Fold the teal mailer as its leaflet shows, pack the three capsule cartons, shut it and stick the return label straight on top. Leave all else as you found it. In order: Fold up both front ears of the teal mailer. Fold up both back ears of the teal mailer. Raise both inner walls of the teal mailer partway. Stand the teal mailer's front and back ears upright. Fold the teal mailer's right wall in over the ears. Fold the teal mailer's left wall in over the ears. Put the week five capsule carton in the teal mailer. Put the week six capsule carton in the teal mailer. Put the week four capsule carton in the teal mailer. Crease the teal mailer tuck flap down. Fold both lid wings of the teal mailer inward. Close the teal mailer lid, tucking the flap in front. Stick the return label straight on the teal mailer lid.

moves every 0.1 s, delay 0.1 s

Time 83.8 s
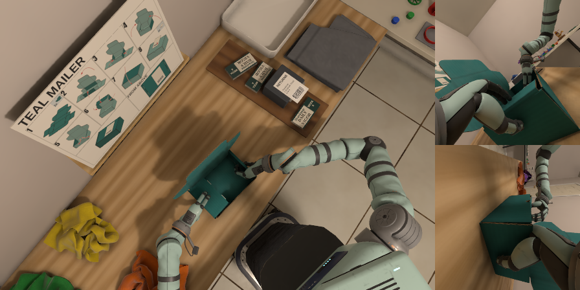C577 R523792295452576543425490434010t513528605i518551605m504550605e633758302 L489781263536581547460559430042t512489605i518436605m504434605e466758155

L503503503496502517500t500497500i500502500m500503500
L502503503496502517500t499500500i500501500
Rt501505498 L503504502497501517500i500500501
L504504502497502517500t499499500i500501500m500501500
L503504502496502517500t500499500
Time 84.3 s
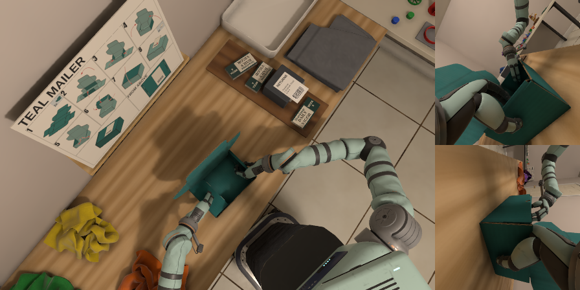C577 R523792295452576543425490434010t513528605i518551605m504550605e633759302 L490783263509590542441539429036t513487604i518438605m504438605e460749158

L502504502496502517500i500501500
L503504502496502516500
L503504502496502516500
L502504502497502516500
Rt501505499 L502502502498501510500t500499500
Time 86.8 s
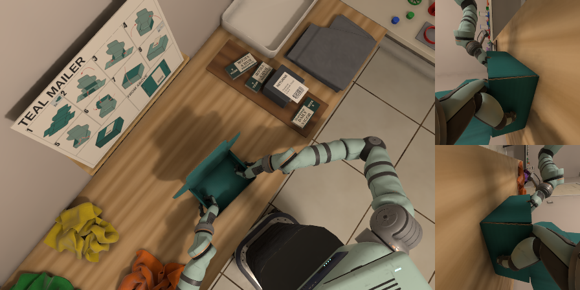C577 R523792295452576543425490435009t513528605i518551605m504550605e632759302 L487789262458574553428509431011t510471602i517448604m503448604e464756155

L497508500502500498500t507487496i500515495
L497510500t507489497i500513495m501507497
L497511501500500499500t505488496i500510497m501504499
L497512501i500508497
Rt501505499 L497513500t505488496
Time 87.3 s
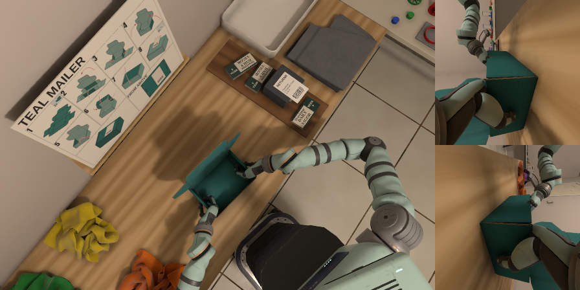C577 R523792295452576544425490435009t513528604i518551605m504550605e632759302 L487790262460574554429513431008t509471602i517451604m504450604e465756154

L497514500t505489497
L497515501i500506498m500502499
Lt506490497
Li500503499
L496513501t506486496i500506498m500504500
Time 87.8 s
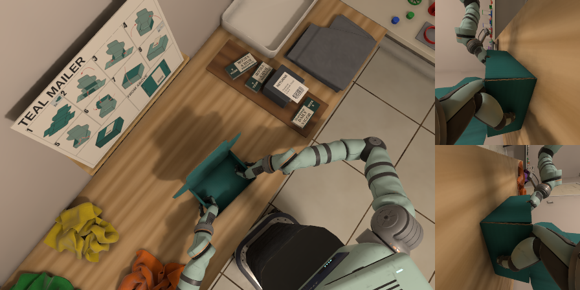C577 R523792295452576544425490435009t513528604i518551605m504550605e632759302 L488791262461576552430512430006t508471602i517454603m504452603e465756155

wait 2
Lt507487496
Lt506488497i500504499m500502499
Lt506489497
Rt501502499i500503500m500503500 Lt505492498i500503499m500501499
R499505502501498502500t500495499i500508500m500509500 L496509501t502497499i500501499m500501500
R499502502t500488499i500514500m500514500 L497506501502502502500t500501500i500499500m500499500
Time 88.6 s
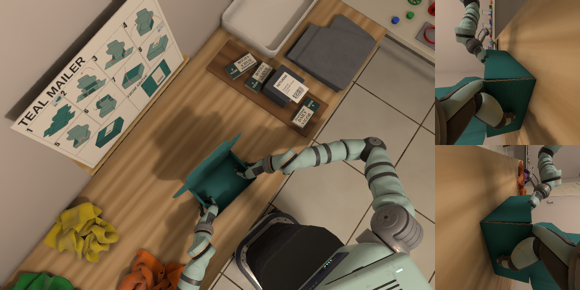C577 R523792295452576544425490435011t513527604i518552605m504552605e632759302 L488791262461576552430512430005t507471602i517454603m504452604e465757155

R500500502501498502500t500480499i500517500m500515500 L497504501501503502500t500501500i500499500m500499500
R500497502501498501500t500478500i500518500m500517500 L497501500t500502500i500498500m500498500
R501495501t500479501i500518500m500519500 L498499500501502501500t500502500i500497500m500497500
R501493499500498500500t500486501i500513500 L499496500500502501500t501506500i500493500m500492500
R503486497500499497500 L501490498498501502500t503512501i500486501m500486501
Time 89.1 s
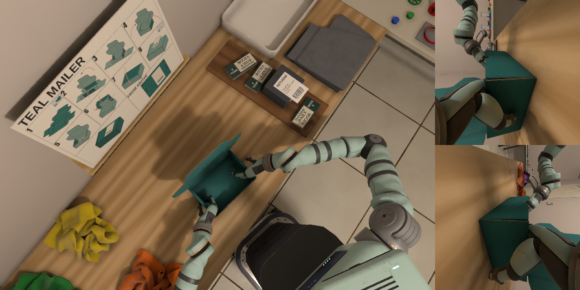C577 R523790296451576543426490433063t513501605i518578606m503577605e633757303 L487791262461576551428510431011t507474603i517451603m504450604e463755156

R505478494501501494500m500503500 L504484496496499502500t504511502i500486502m500487502
R507469493500501492500 L506475495494499501500i500489502m500491501
R510463494496501491500 L507467492491499499500t503504501
R521463497492502490500 L505463485490499495500
R532466500489503489500 L504463477490499490500
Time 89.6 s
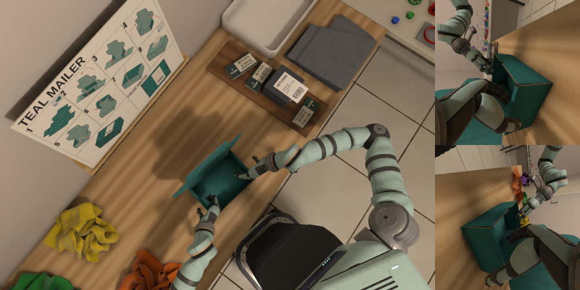C577 R528775293463584540425498434072t513497605i518582605m503582605e630746309 L489778259460582541429501430038t512486604i517436605m504435605e459746159

R535475507489507492500 L500467467490497488500i500499500
R534485515490512495500e533478497 L494473460490494488500
R531493521492516497500 L489478458491491488500
R527497523493517499500 L485481459492489489500
R526498523494517499500 L482483459492488489500
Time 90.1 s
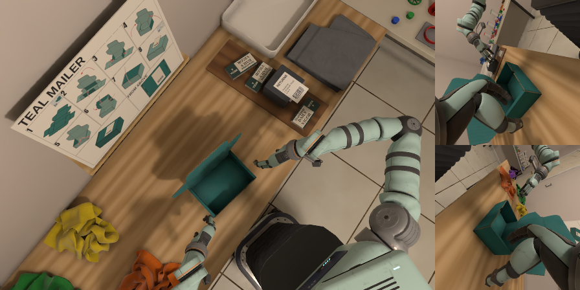C577 R546766300478593530413495452072t513497605i518582605m503582605e645729310 L486763239475594522437502422039t513487605i517435606m504435605e455722146

R526498523494517499500 L481484459493487489500
R525498523494518499500 L481484459493487489500
R526498523494518499500 L482483459492488489500
R526498523495517500500 L482483459492487489500
R526498523495517500500 L483484462494488490500
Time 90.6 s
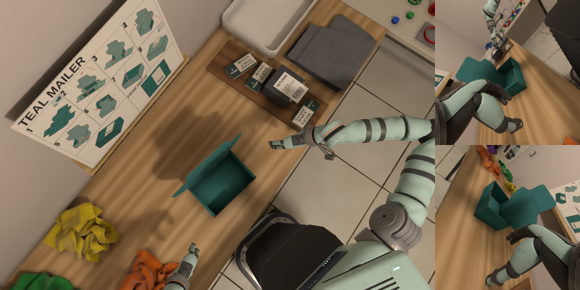C577 R561765312488596523402492484072t513497605i518582605m503582605e660718304 L476754216492600504458501409039t513487605i517435606m504435605e468694125

R526498523494517499500 L489490476496492494500
R525497523494517499500
R525498523494517499500
R525498523495517499500 L499499499
R526497523495517499500
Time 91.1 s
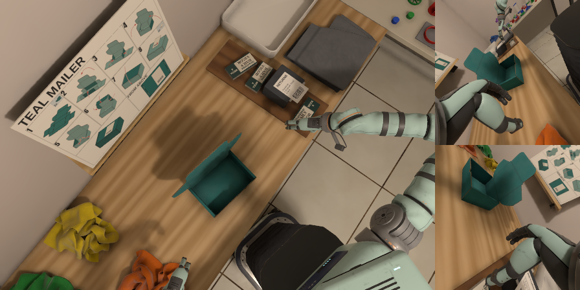C577 R576765325495599515402493518072t513497605i518582605m503582605e668703297 L472751208499600499467499406039t513487605i517435606m504435605e477681121

R527497523494517499500
R526498522494517499500
R526500522495517499500
R525508523495517499500
R523519522495516499500
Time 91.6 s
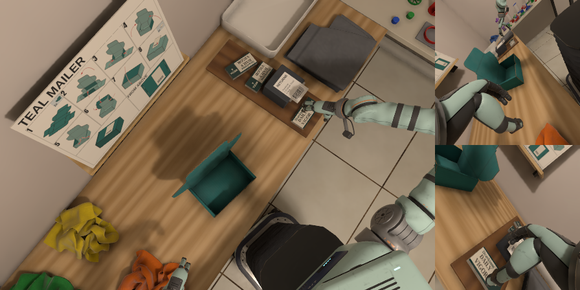C577 R590765338499600504413497550072t513497605i518582605m503582605e669692292 L472751208499600499467499406039t513487605i517435606m504435605e478680121

R514533515497511499500
R504542508499505500500
R498540505
R495532504
R497517501
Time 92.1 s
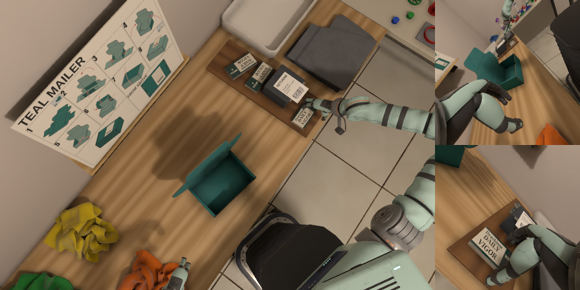C577 R594786345500600500421500561072t513497605i518582605m503582605e669710297 L472751208499600499467499406039t513487605i517435606m504435605e478680121

R499504499
hold
hold
hold
hold
L500499498
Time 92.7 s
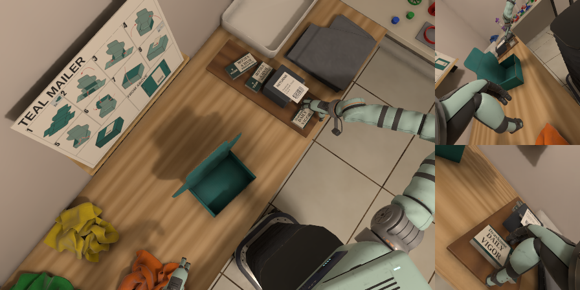C577 R594788345500600500421500561072t513497605i518582605m503582605e669712297 L472751208499600499467499406039t513487605i517435606m504435605e478681121

hold
hold
hold
R496503504
R493509508
R494512506
